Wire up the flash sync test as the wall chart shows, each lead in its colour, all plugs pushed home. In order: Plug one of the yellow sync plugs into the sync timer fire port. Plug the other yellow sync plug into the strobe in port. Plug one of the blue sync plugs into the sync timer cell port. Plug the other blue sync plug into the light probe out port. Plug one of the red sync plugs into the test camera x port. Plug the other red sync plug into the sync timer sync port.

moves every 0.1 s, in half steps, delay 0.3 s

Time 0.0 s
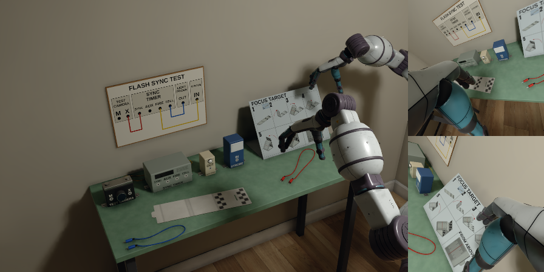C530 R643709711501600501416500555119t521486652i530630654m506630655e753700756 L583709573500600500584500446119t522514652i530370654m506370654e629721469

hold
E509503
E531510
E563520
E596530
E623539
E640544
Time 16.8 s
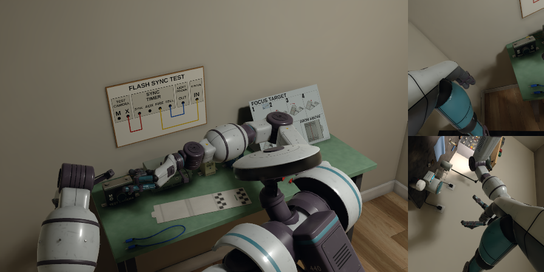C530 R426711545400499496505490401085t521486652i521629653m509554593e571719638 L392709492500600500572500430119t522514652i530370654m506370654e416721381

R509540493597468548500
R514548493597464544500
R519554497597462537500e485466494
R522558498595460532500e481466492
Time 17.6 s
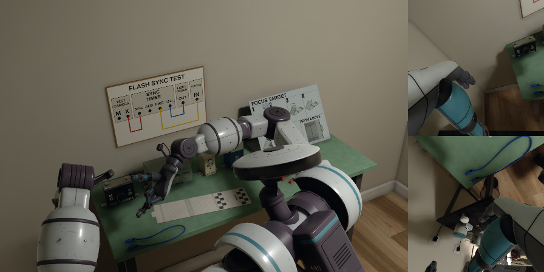C530 R432727540434489426500599486085t521486652i521629653m509554593e568712637 L392709492500600500572500430119t522514652i530370654m506370654e416721381

R521536534571470505500e480476492
R516524541568472504500e480468490
R512518546566476501500e479470489
R511508548563480500500e479476489
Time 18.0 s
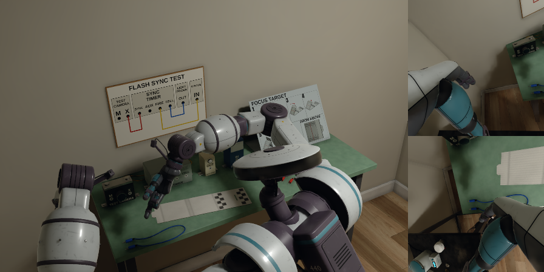C530 R438741544456533416485589543085t521486652i521629653m509554593e564707635 L392709492500600500572500430119t522514652i530370654m506370654e416721381

R509500547557482497500e480480492
R508494549553484498500e484478491
R506488548548488498500e486480492
R506486543545490497500e484482491
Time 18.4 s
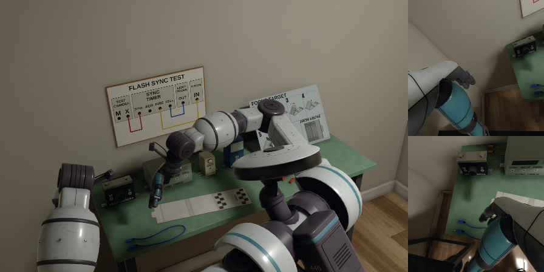C530 R441746555470569435472559576085t521486652i521629653m509554593e560702634 L392709492500600500572500430119t522514652i530370654m506370654e416721381

R506484539540492497500e486484492
R505482535534494496500e490486494
R504480532529496497500e491486494
R505482526528498496500e490484494
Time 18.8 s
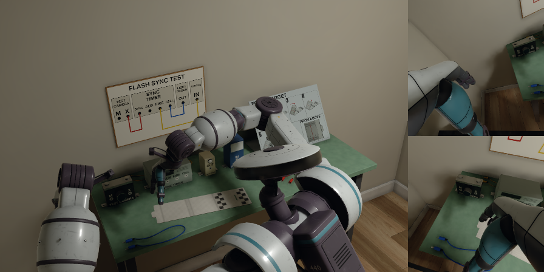C530 R443745566477589461464529589085t521486652i521629653m509554593e557698632 L392709492500600500572500430119t522514652i530370654m506370654e416721381

R504484521523498496500e490488494
R504488517518500499500e493492495
R501488513513500499500e496496498
R501494507
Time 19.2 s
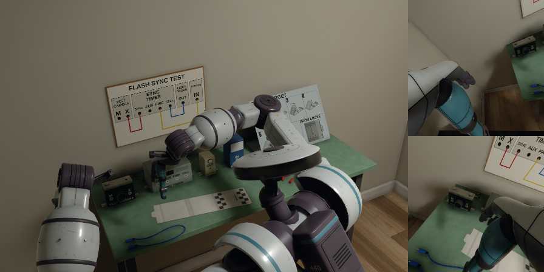C530 R445741575481596482462509592085t521486652i521629653m509554593e556695631 L392709492500600500572500430119t522514652i530370654m506370654e416721381

R501496503503500499500
R502498501503500499500
hold
hold
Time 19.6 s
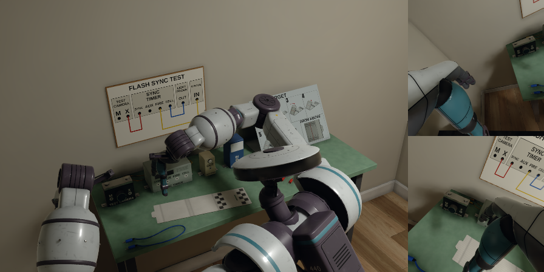C530 R445739578482598492461501592085t521486652i521629653m509554593e555694630 L392709492500600500572500430119t522514652i530370654m506370654e416721381

hold
hold
hold
hold
hold
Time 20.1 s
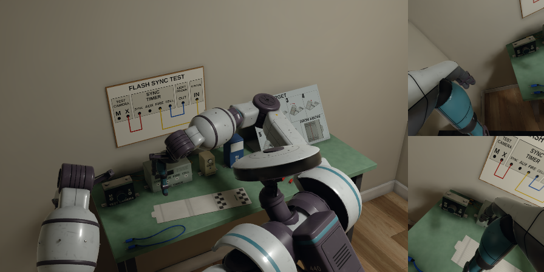C530 R445739578483598493461500592085t521486652i521629653m509554593e554694630 L392709492500600500572500430119t522514652i530370654m506370654e416721381

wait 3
R489506521t500501500i500495501
R479512546t500504501i500489502
R468520573t500507501i500487501
R459524591t500509501i500488501
R455526600499500502500t500510500i500490500
R454526602t500510500i500490500
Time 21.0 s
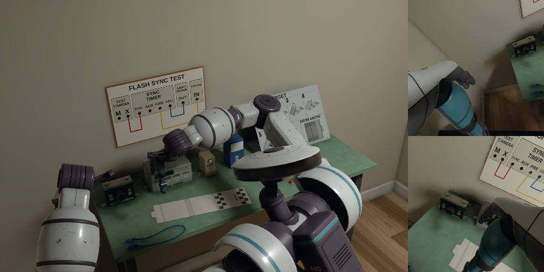C530 R443740585483598493461500592078t522489652i521621654m509554593e555695631 L392709492500600500572500430119t522514652i530370654m506370654e416721381

R454526602t500510500i500490495
R452528601t500510500i500494497e503516503
R452526601t500509498i501496493e496516500 Le501498498
R454524602t500510492i500498495e489522500
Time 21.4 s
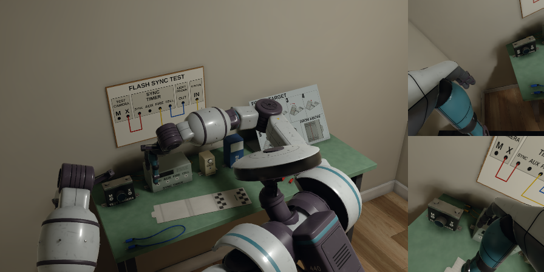C530 R433746606483598492461501592058t522502653i522606654m509554593e558701633 L392709492500600500572500430119t522514652i530370654m506370654e416721381

R455530600t501509499i501493497m500500499e487524499
R454524598501500503500t500498502i500500499m500501500
R464520578t500499499
R475514557t498501494
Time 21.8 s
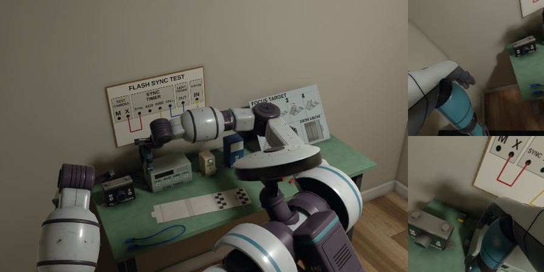C530 R423751628483598492461501592041t522515649i522599647m509554593e557706633 L392709492500600500572500430119t522514652i530370654m506370654e416721381

R486506529
Rt500501497m500499500
hold
R500500500
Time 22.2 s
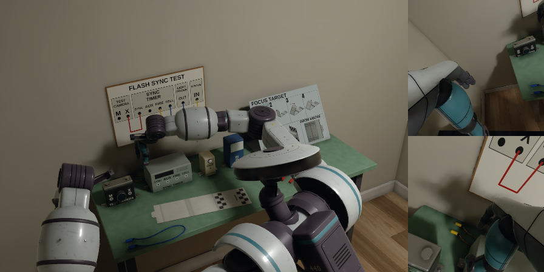C530 R416755643483598492461501592040t521517647i522599646m509555593e552709632 L392709492500600500572500430119t522514652i530370654m506370654e416721381

R497502501
R488514502
R480530501
R469552502499502502500
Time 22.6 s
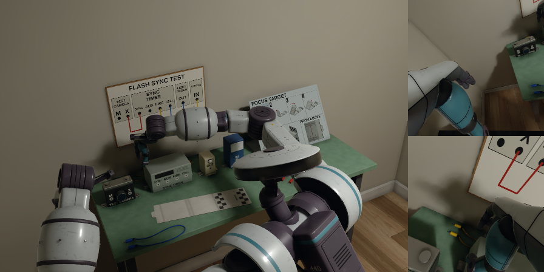C530 R416755644482598492461500592039t522517645i522599646m509554593e552709632 L392709492500600500572500430119t522514652i530370654m506370654e416721381

R459566505
R454570503499502502500
R455570503
R460568503501502503500
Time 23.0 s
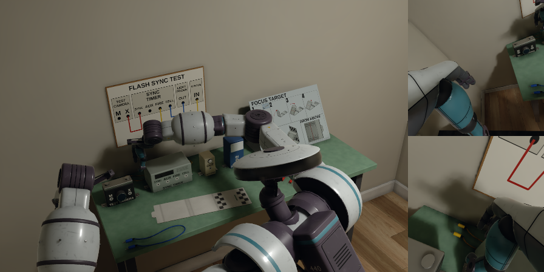C530 R411763644482598492461500592039t522517645i522599646m509554593e549712631 L392709492500600500572500430119t522514652i530370654m506370654e416721381

R464564503
R477552504
R488540502
R497528501
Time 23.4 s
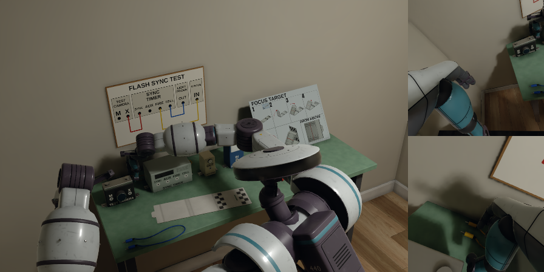C530 R402778645481598492463501593039t522517645i522599646m509554593e539720627 L392709492500600500572500430119t522514652i530370654m506370654e416721381

R501520498
R500510500
R500504500500502500500
hold
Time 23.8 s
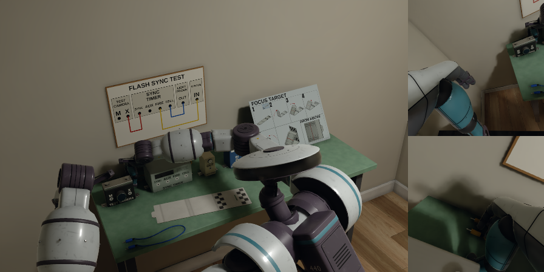C530 R399786645481598492463500593039t522517645i522599646m509554593e536725626 L392709492500600500572500430119t522514652i530370654m506370654e416721381

hold
R496510500t501501497i501498497
R494516500t502505491i502495491
R496518500t502508489i502492490
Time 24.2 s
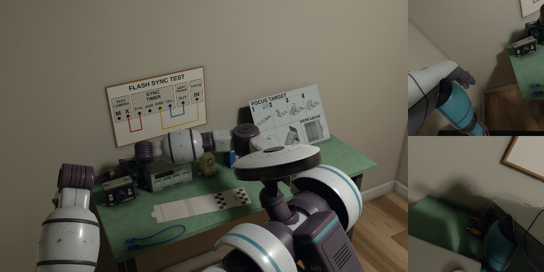C530 R400786645481598492463501593039t522517645i522599646m509554593e536725625 L392709492500600500572500430119t522514652i530370654m506370654e416721381

R496516500t502510492i502491493
R498510499t500510497i501491498
R501506498t500508499i501495500
R500504500t500505500i501495500
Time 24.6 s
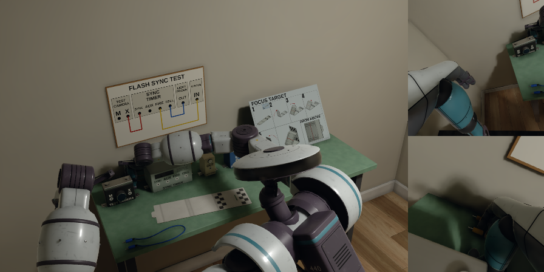C530 R399789645481598492463501593028t524524635i524592636m509554593e535726625 L392709492500600500572500430119t522514652i530370654m506370654e416721381

R500506500t500501500i500496500
Ri500496500
Rt500501500
R498504499t500499500
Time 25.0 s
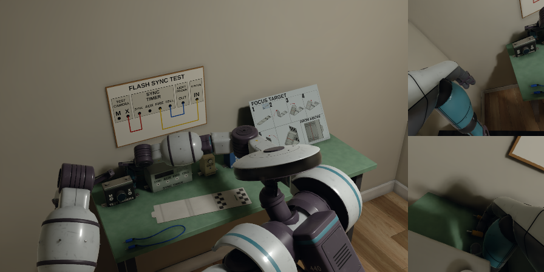C530 R399790645480598492463500593015t524533633i526584635m509554593e535727625 L392709492500600500572500430119t522514652i530370654m506370654e416721381

Rt501505498i501493497m500500498
Rt501512496i502488495m500499496
Rt501512496i502489495
Rt500497502i499507503m500501502
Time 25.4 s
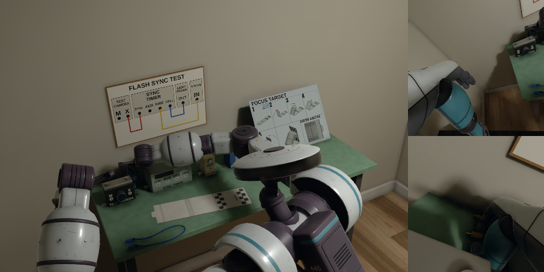C530 R398790645480598492463500593013t524534633i526580635m509554593e535727625 L392709492500600500572500430119t522514652i530370654m506370654e416721381

Rt499492504i498511505m500501503
Rt499492504i498510504
Rt499495502
hold
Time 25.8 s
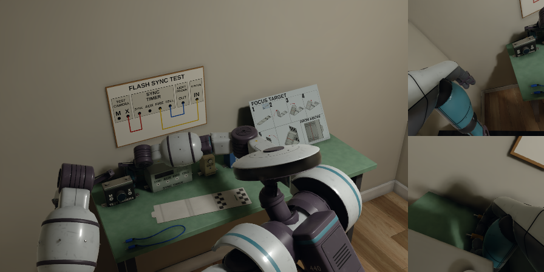C530 R398790645480598492463500593004t525541631i527576633m509554591e535727625 L392709492500600500572500430119t522514652i530370654m506370654e416721381

R500506500t500496501
R500508500t500497501
R500510500
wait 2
R504510502
R506510502
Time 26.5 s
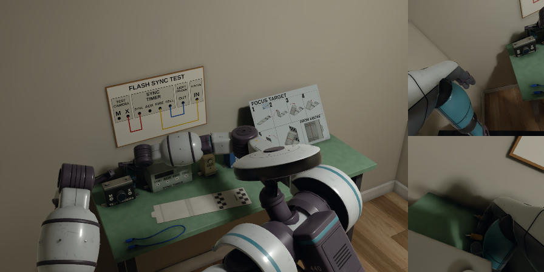C530 R398790645480598492463500593012t524535633i526581635m509554593e535727625 L392709492500600500572500430119t522514652i530370654m506370654e416721381

hold
Rt499499502i500501501
hold
Rt498499502
Ri500500501
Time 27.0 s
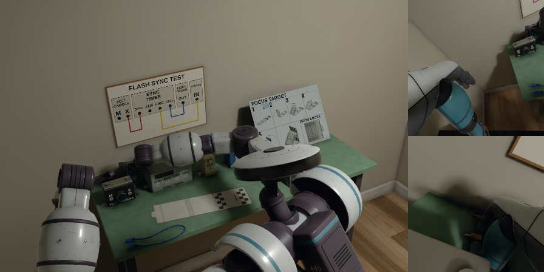C530 R399790645480598492463500593012t525535633i526582635m509554593e535727625 L392709492500600500572500430119t522514652i530370654m506370654e416721381

hold
hold
Rt497499501
hold
Ri499500500
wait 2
R501508503t498494501i499504500
Rt498492502i499505500
R502506501t498492501i499505500
Ri499504500
hold
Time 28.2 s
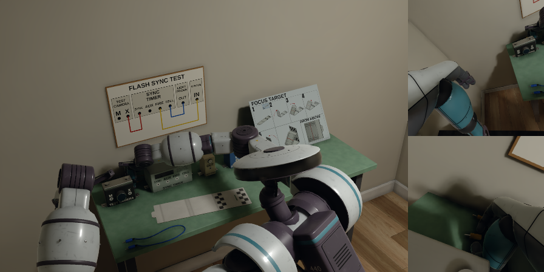C530 R399790646480598492463500593014t524534633i526583635m509554593e535727625 L392709492500600500572500430119t522514652i530370654m506370654e416721381

Rt500497501i500501500
Rt501503499i500496499m500500499
Rt502507498i501491498m500500496
R500506500t502512497i502488496
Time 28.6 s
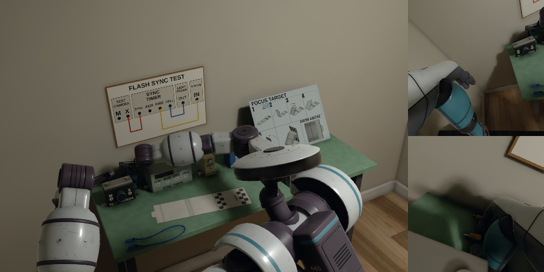C530 R399790646480598492463500593020t523530633i525587635m509554593e535727625 L392709492500600500572500430119t522514652i530370654m506370654e416721381

R500506500t502517494i503484493m500500496
Rt502515495i503486495m500500496
R500502500t501511496i502490497m500500496
Rt500507499i501493499m500500496
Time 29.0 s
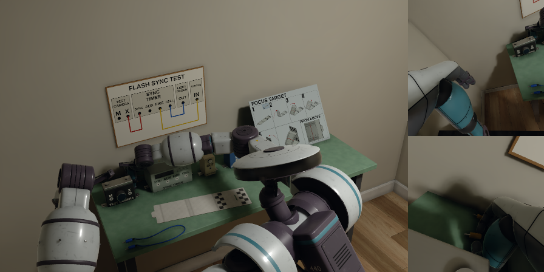C530 R399790646481598492463500593006t525539631i527576632m509554589e535727625 L392709492500600500572500430119t522514652i530370654m506370654e416721381

R500502500t499505499i500494499m500500496
Rt499502500i500496499m500500496
Rt499503499i500495498m500500496
Rt500505498i501493497m500501497
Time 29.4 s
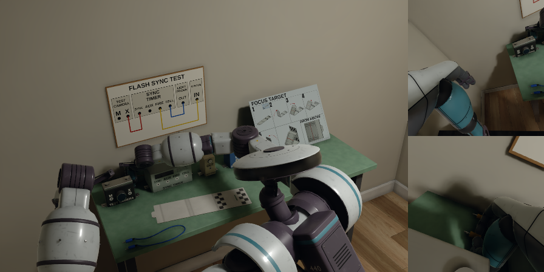C530 R399791646480598492463500593000t526546630i528571632m509554584e535728625 L392709492500600500572500430119t522514652i530370654m506370654e416721381

Rt501507497i502492496
Rt501509496i502490495m500501499
Rt501511495i502489494
Rt501513494i502487493
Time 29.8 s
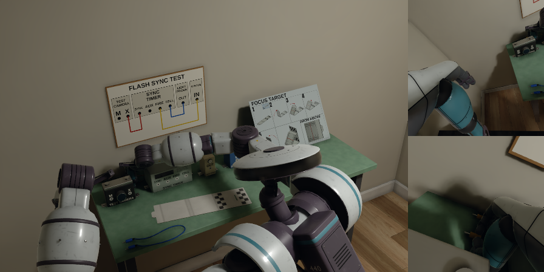C530 R399791646480598492463500593000t525545630i527571633m509555579e535727625 L392709492500600500572500430119t522514652i530370654m506370654e416721381

hold
Rt501515493i503484492
hold
R498498499
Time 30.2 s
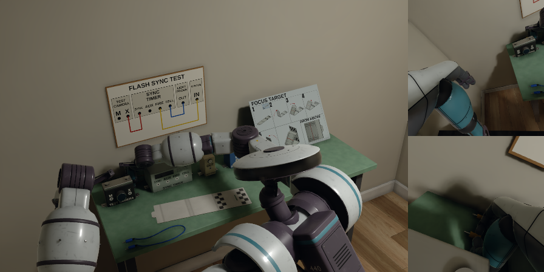C530 R399791646480598492463500593000t525546630i527571633m509556578e535727625 L392709492500600500572500430119t522514652i530370654m506370654e416721381

R496490498
R496476498t501514494i501486492
R498462499t500510496i500489494m500501499
R498458499t500506498i500493496
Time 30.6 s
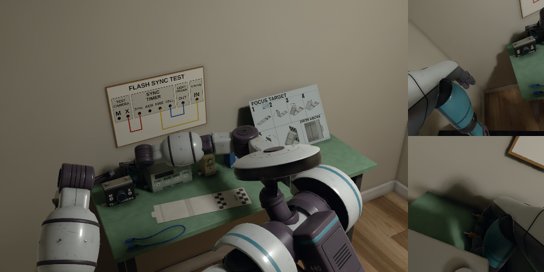C530 R399790646480598492463500593000t525546631i529570634m509556578e535727625 L392709492500600500572500430119t522514652i530370654m506370654e416721381

R498462499t501505498
R498480499
Ri501493496m500499501
R500500500
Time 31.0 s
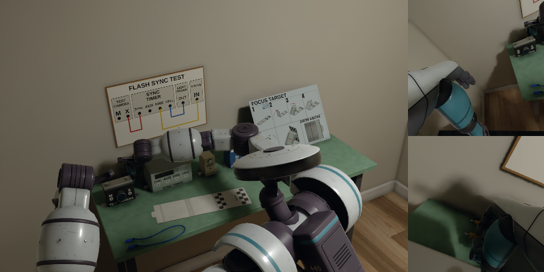C530 R398783645480598492463500593000t524545632i527570634m509557577e535724625 L392709492500600500572500430119t522514652i530370654m506370654e416721381

hold
hold
hold
R500482500
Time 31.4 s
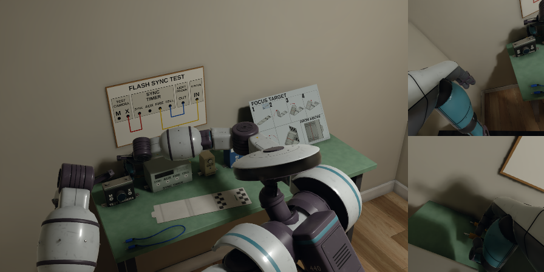C530 R398781645481598492463500593000t525545632i527570634m509556578e535723625 L392709492500600500572500430119t522514652i530370654m506370654e416721381

R500462500
R502438501499500502500t501507497i502492496
R504424500498500504500t500506498i501493496
R507412499497500507500
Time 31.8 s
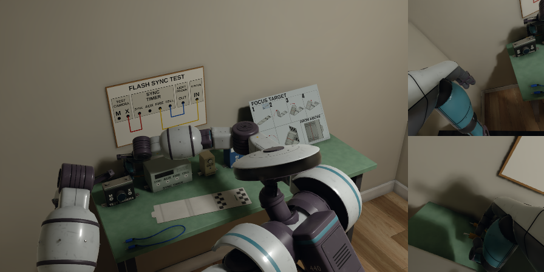C530 R398779645480598492463500593000t525545632i527570634m509556578e535722625 L392709492500600500572500430119t522514652i530370654m506370654e416721381

R510406496494498515500
R514406493488498523500
R516406492485500531500t501507497e559482526
R517406490484500534500t501509496i502490494
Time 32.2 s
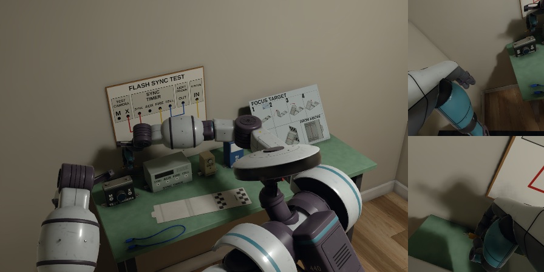C530 R399762645476597491463500593000t524545632i527570634m509556578e538716626 L392709492500600500572500430119t522514652i530370654m506370654e416721381

R518406488484498534500t502511495i503489493
R518408488483498536500t502513494i503487492
R515408489485498537500t502514493i503485491
R516408487485498537500t502516492i502484489
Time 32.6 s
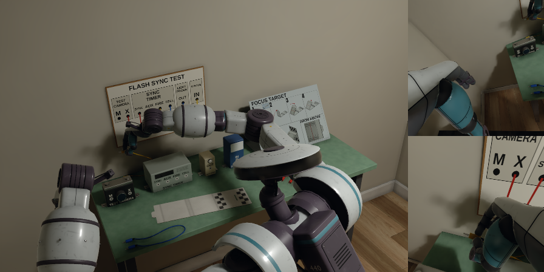C530 R402741642455587482463500593000t525545632i527570634m509556578e549712631 L392709492500600500572500430119t522514652i530370654m506370654e416721381

R516408487483498536500
R516406487483498536500t502517492i504482489
R516404487483498536500e541508510
R517402485483498536500e536504508
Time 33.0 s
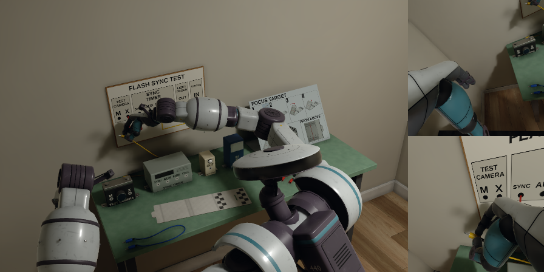C530 R405720639434570473461500592000t525546632i527570634m509556578e561713635 L392709492500600500572500430119t522514652i530370654m506370654e416721381

R517400485484498534500
R517396485484498534500
R515398484484498534500
R513396484484498534500
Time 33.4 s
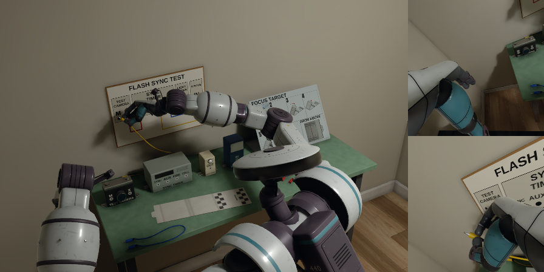C530 R408697635419547465460500592000t525546632i527570634m509556578e569714637 L392709492500600500572500430119t522514652i530370654m506370654e416721381

R513396484484498534500e502504501
R513396484484498534500
R515394484484498534500
R513396484484498534500
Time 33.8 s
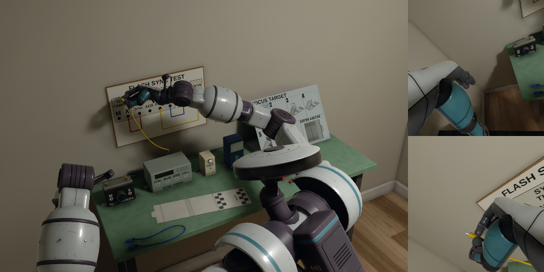C530 R411674631411521460459501591000t525546632i527570634m509556578e572716638 L392709492500600500572500430119t522514652i530370654m506370654e416721381

R512398481485498533500
R517404474486498529500
R521412463488498525500e476506495
R529426451490500520500
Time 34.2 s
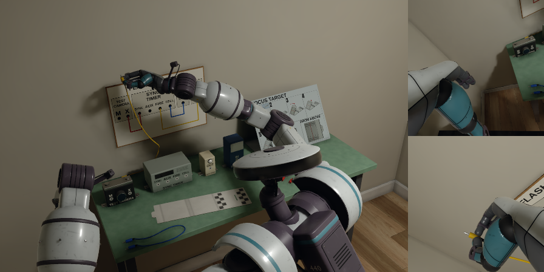C530 R414650628410495457457501590000t525546632i527570634m509556578e570717637 L392709492500600500572500430119t522514652i530370654m506370654e416721381

R536438439495500513500
R539450430497500507500t502515493i504483489
R541460426498500506500t501514493
R542472424t501511495i503486491
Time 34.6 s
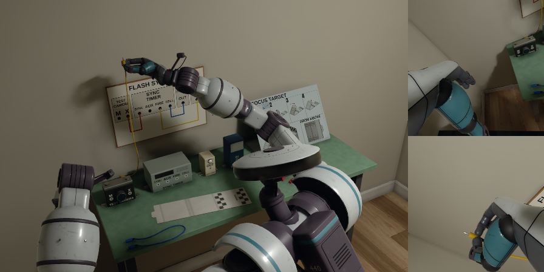C530 R420631619413477457456500590000t525546632i527570634m509556578e565718636 L392709492500600500572500430119t522514652i530370654m506370654e416721381

R539484425t501513494i503485490e500490500
R539490425t502515493i504483489e502490501
R539494425t502517492i503481488e500490500
R537494424i502482487e500488500
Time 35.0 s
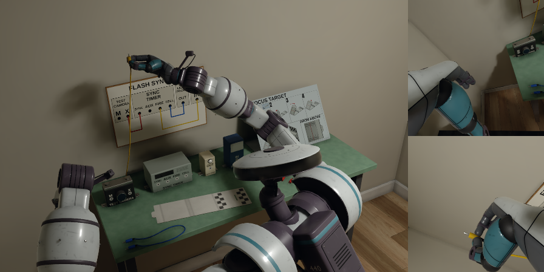C530 R429624603413474458456500590000t525546633i527570634m509556578e563717636 L392709492500600500572500430119t522514652i530370654m506370654e416721381

R536496426e498486499
R535496430e493486497
R531498435500500500500e491484496
R526496446
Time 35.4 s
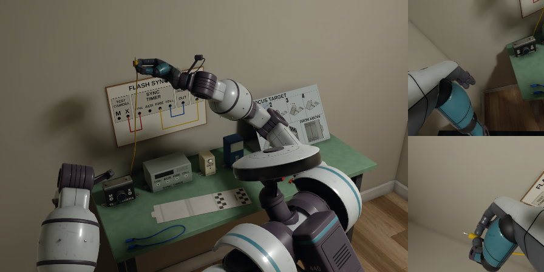C530 R437623587413474458456500590000t525546633i528570635m509556578e563714636 L392709492500600500572500430119t522514652i530370654m506370654e416722381

R518498460
R510500480t502515492i503483488
R502500494t501511495i502486491m500501499
Rt501507497i502490493m500501498
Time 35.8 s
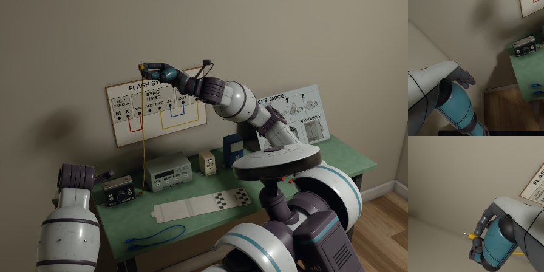C530 R443622574413473458456500590000t525546633i528570635m509556578e561711635 L392709492500600500572500430119t522514652i530370654m506370654e416721381

Rt501506498i502491494m500500499
Rm500500501
hold
hold
